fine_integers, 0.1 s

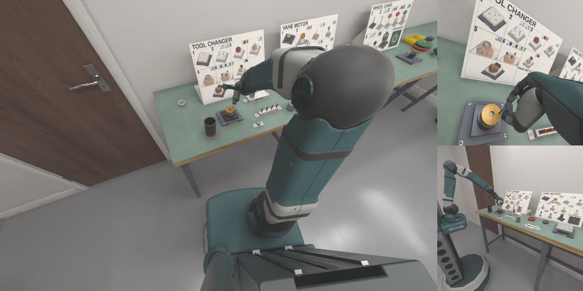R 577 31 966, 5 20 -98, 97 -26 0, 0, tips 18 37 106, 20 51 108, 7 44 65. Base. Camera 8 166 1483, 52 -5 -85, -10 -99 0
57672,3134,96604,-23815,-18233,-2515,0,1753,3675,10625,1959,5143,10786,658,4366,6461,0,0,0

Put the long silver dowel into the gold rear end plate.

57727,3097,96390,-23705,-19080,-2714,22,1783,3994,10495,1991,4876,10624,655,4367,6452,1,1,0
